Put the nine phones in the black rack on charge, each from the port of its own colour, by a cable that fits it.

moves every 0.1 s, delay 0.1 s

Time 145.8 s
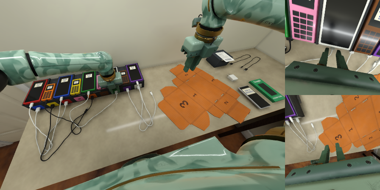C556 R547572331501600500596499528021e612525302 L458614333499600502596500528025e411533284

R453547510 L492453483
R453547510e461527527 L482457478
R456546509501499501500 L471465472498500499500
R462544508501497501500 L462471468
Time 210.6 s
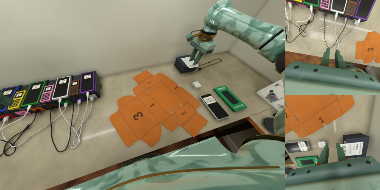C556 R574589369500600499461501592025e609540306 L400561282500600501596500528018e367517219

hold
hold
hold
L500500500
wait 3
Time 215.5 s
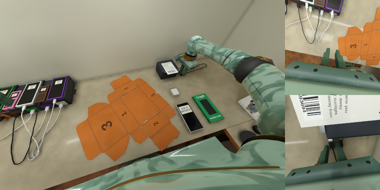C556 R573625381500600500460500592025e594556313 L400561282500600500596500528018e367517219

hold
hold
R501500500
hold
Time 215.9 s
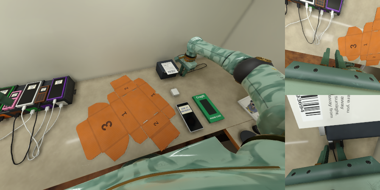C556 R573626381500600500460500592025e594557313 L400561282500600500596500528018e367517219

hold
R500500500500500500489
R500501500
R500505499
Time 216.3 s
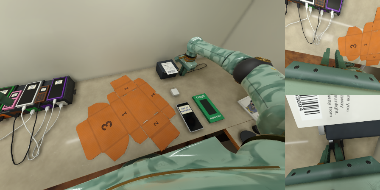C556 R573626382500600500460500592015e594557313 L400561282500600500596500528018e367517219

R500508499
R500509499
hold
hold
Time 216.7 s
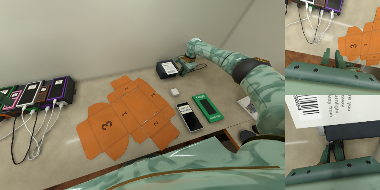C556 R573627382500600500460500592016e593557314 L400561282500600500596500528018e367517220

R500506500500500500492
R500505500500500500492
R500505500500500500492
hold
R500501500
R500494500
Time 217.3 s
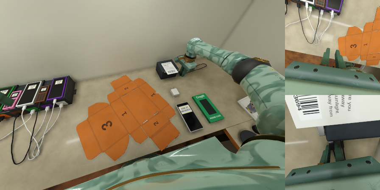C556 R573627382500600500460500592015e593557314 L400561282500600500596500528018e367517220

R500482499500501500500
R500468498500503500500
R501458496500509500500e512478499
R502451494499518500500
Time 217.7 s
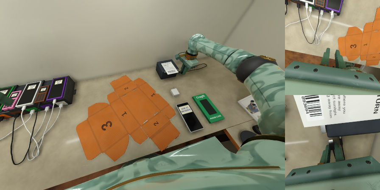C556 R573620381500600500462500592015e596554313 L400561282500600500596500528018e367517219

R504445490499526500500
R505442488499531500500
R505440487500535501500
R505440487499536500500
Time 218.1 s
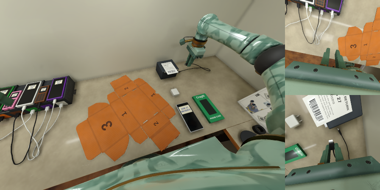C556 R574598378500600500494500600015e602543311 L400561282500600500596500528018e367517219

R505439487499536500500
R504439488499536500500
R504439488500535501500
R503439489502533503500
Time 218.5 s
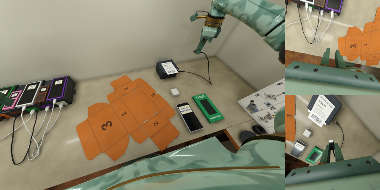C556 R576573373500600500544500590015e606532308 L400561282500600500596500528018e367517219

R502439492505528507500
R501438496510522511500
R500438498514516513500
R499437499518513513500
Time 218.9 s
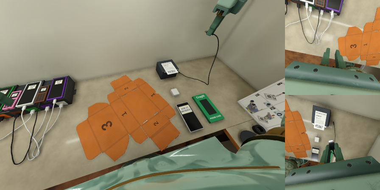C556 R577548370492599509576500565015e610521304 L400561282500600500596500528018e367517219

R499437501519512513500
R499437501520511512500
R500439501518510510500
R500444500514508508500
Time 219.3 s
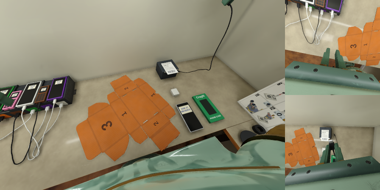C556 R577522370479590538587500550015e614516298 L400561282500600500596500528018e367517219

R500449501509505505500
R500454501e485473502
R500457500
R500459499
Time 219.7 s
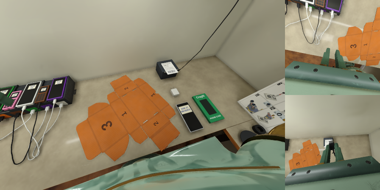C556 R577500371475582551590500543015e611508298 L400561282500600500596500528018e367517219

R500467499
R500477500
R500487500
R500494499
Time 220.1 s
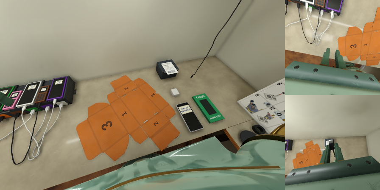C556 R577486371475582551590500543015e603497299 L400561282500600500596500528018e367517219

hold
hold
hold
hold
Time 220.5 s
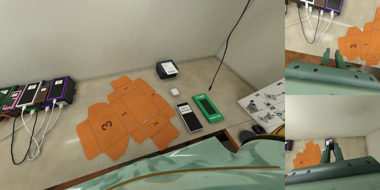C556 R576485370476582551590500543015e602496299 L400561282500600500596500528018e367517219

hold
hold
hold
hold
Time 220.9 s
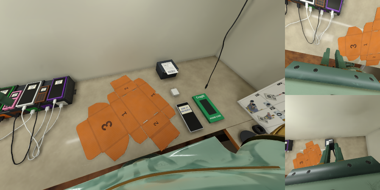C556 R576485370475582551590500543015e602496299 L400561282500600500596500528018e367517219

hold
hold
hold
hold
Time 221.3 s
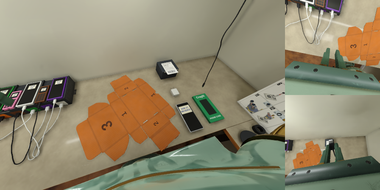C556 R576485370475582551590500543015e602496299 L400561282500600500596500528018e367517219

hold
hold
hold
hold
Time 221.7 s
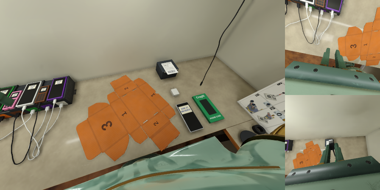C556 R576485370475582551590500543015e602496299 L400561282500600500596500528018e367517219

hold
hold
hold
hold
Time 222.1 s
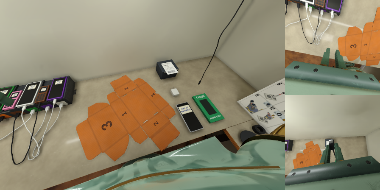C556 R576485370475582551590500543015e602496299 L400561282500600500596500528018e367517219

hold
hold
hold
hold
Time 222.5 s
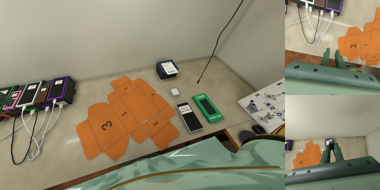C556 R576485370475582551590500543015e602496299 L400561282500600500596500528018e367517219

hold
hold
hold
hold
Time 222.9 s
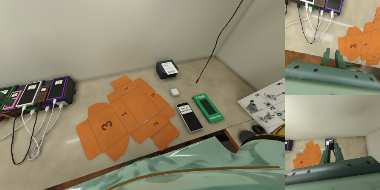C556 R576485370475582551590500543015e602496299 L400561282500600500596500528018e367517219

hold
hold
hold
hold
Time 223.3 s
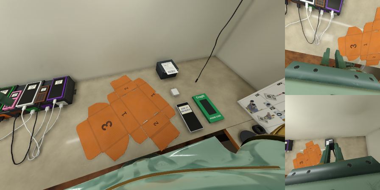C556 R576485370475582551590500543015e602496299 L400561282500600500596500528018e367517219

hold
hold
hold
hold
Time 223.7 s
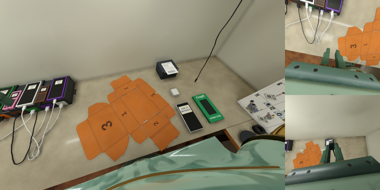C556 R576485370475582551590500543015e602496299 L400561282500600500596500528018e367517219

hold
hold
hold
hold
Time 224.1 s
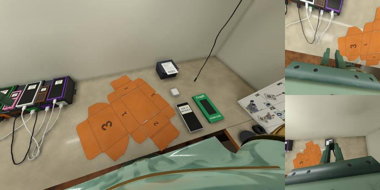C556 R576485370475582551590500543015e602496299 L400561282500600500596500528018e367517219

hold
hold
hold
hold
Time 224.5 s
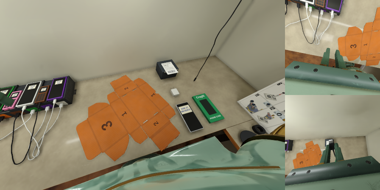C556 R576485370475582551590500543015e602496299 L400561282500600500596500528018e367517219

hold
hold
hold
hold
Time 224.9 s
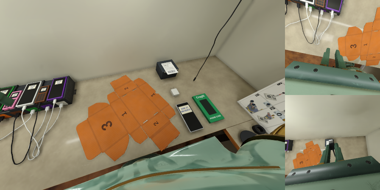C556 R576485370475582551590500543015e602496299 L400561282500600500596500528018e367517219

hold
hold
hold
hold
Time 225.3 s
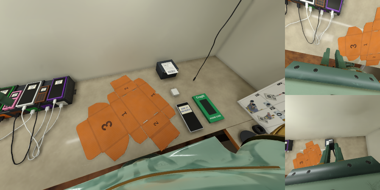C556 R576485370475582551590500543015e602496299 L400561282500600500596500528018e367517219

hold
hold
hold
R493499496
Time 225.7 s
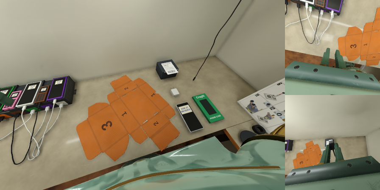C556 R576485370475582551590500543015e602496299 L400561282500600500596500528018e367517219

R484500490500501500500
R471500481500502500500
R460499474500502500500
R452499470500502500500
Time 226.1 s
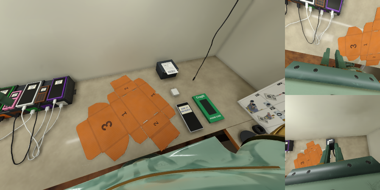C556 R570485367477582552591500541015e603497297 L400561282500600500596500528018e367517219

R448500468500502501500
R447500467499503501500
R448500467499503500500
R449502467499502500500
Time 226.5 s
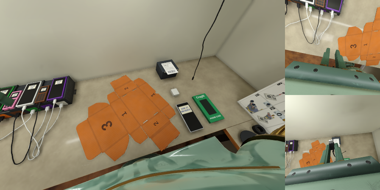C556 R550485354478582554593500538015e602493296 L400561282500600500596500528018e367517219

R451507468498502500500
R458518470496503499500
R465530473493503498500
R471542475491502498500
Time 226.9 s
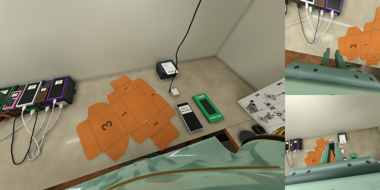C556 R530488341482583552594500534015e595486294 L400561282500600500596500528018e367517219

R476550476489502497500
R478553476489503497500
R478553476488503497500
R477553476488502497500
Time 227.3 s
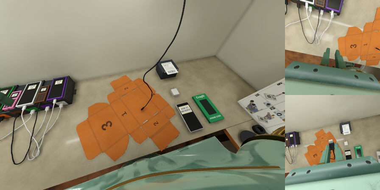C556 R518508331487590541595500530015e592486297 L400561282500600500596500528018e367517219

R478552476488502497500e482508517
R481552474487503497500
R484551471486503497500
R489548468484502496500
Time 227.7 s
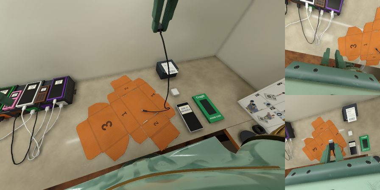C556 R509530321493597525597500526015e585488303 L400561282500600500596500528018e367517219

R494543467484502496500
R498533473486502497500
R500521481490501498500
R500510490
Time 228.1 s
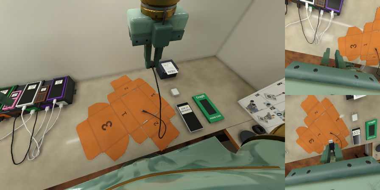C556 R506549309499600505597500523015e579492308 L400561282500600500596500528018e367517219

hold
hold
R501499500
hold
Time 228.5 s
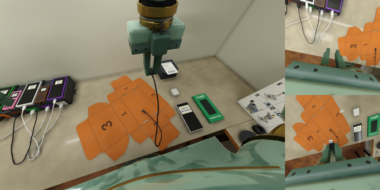C556 R506551306500600500597500522015e578494309 L400561282500600500596500528018e367517219

hold
hold
hold
hold
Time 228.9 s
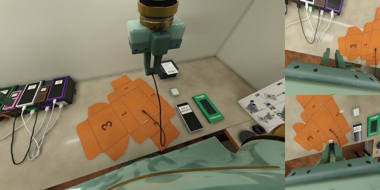C556 R506551306500600500597500522015e578494309 L400561282500600500596500528018e367517219

hold
hold
hold
B500502500
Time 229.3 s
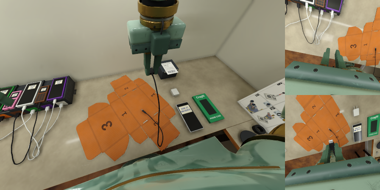C556 R506551306500600500597500522015e578494309 L400561282500600500596500528018e367517219

B501507501
B501513503
B501519504
B502525505
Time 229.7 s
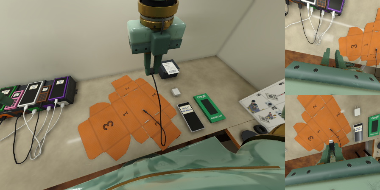C556 R506551306500600500597500522015e578494309 L400561282500600500596500528018e366517219

B503531506
B503537508
B503542509
B503547510
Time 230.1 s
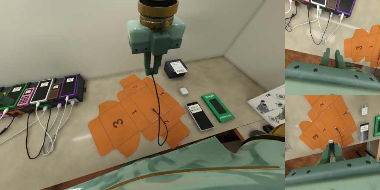C556 R506551306500600500597500522015e578494309 L400561282500600500596500528018e367517219

B504551510
B504555511
B504558512
B504561513
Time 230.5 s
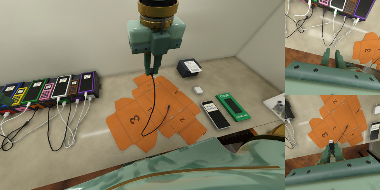C556 R506551306500600500597500522015e578494309 L400561282500600500596500528018e367517219

B504563513
B505564513
B505565514
B505565514
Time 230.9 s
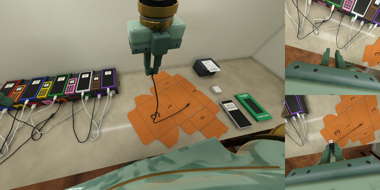C556 R506551306500600500597500522015e578494309 L400561282500600500596500528018e367517219

B504565513
B504564513
B504563513
B504560513
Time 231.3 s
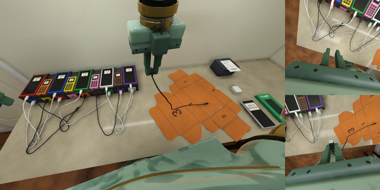C556 R506551306500600500597500522015e578493309 L400561282500600500596500528018e367517219

B504557512
B504554511
B504551510
B504546509
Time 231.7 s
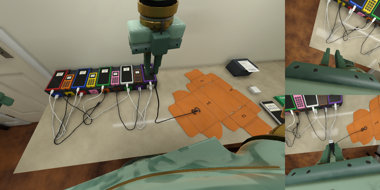C556 R506551306500600500597500522015e578493309 L400561282500600500596500528018e367517219

B503542509
B503536508
B502531506
B502525505
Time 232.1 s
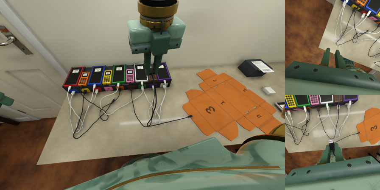C556 R506551306500600500597500522015e579493309 L400561282500600500596500528018e367517219

B501519504
B501512503
B501506501
hold
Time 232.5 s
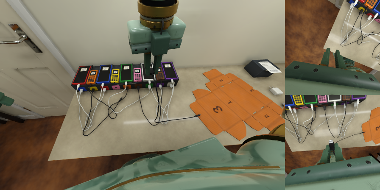C556 R506551306500600500597500522015e579493309 L400561282500600500596500528018e367517219

hold
hold
hold
hold
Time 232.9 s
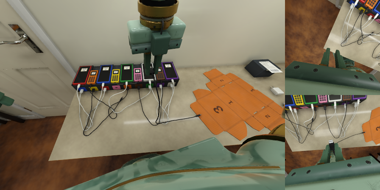C556 R506551306500600500597500522015e578494309 L400561282500600500596500528018e367517219

hold
hold
hold
R494505501
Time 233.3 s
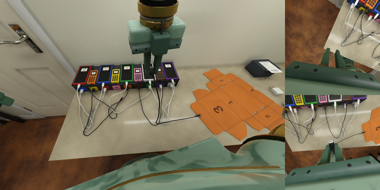C556 R506551306500600500597500522015e578494309 L400561282500600500596500528018e367517219

R486512502500501500500
R474522504500503500500
R464529506500504501500
R457535507500504501500
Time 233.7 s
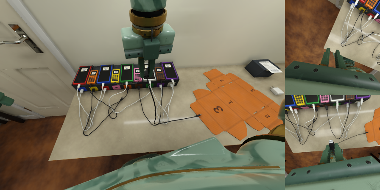C556 R500556307501600500598499520015e572495312 L400561282500600500596500528018e367517219

R455538507500504501500
R453539508501504501500
R453539508501504501500
R455538509501504501500
